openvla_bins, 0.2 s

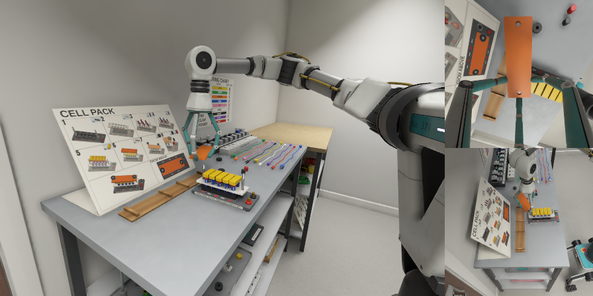R -79 24 663, -5 96 27, 78 21 -59, 54, tips 0 -35 199, 31 18 199, -26 16 199. Base. Camera 325, 5 -96 -27

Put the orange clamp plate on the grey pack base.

155 125 124 130 78 114 58 128 128 128 128 128 128 128 128 128 128 128 128
